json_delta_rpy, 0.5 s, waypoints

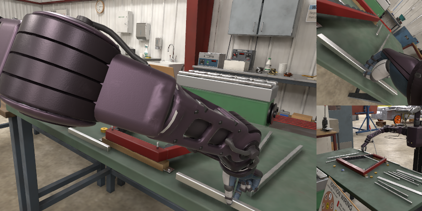R 488 -470 28, 0 0 -100, 98 21 0, 7, tips 12 28 104, 20 48 105, 6 49 105, -8 34 51, -18 33 46. Base. Camera 95 -673 335, 61 74 -27, 78 -62 7

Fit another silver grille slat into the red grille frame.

{"arm": {"position": {"x": 10.0, "y": 38.0, "z": 82.1}, "rotation": {"roll": 0.0, "pitch": -0.1, "yaw": 0.1}, "grip": 0.00, "thumb": {"thumb_x": 1.3, "thumb_y": 12.9, "thumb_z": -4.6}, "index": {"index_x": -1.6, "index_y": -7.9, "index_z": -2.9}, "middle": {"middle_x": -1.0, "middle_y": -7.0, "middle_z": -3.0}, "ring": {"ring_x": 0.1, "ring_y": 0.9, "ring_z": -3.6}, "little": {"little_x": -0.3, "little_y": 1.0, "little_z": -2.5}}, "base": {"forward": -0.1, "left": 0.1, "turn_left": 0.0}}
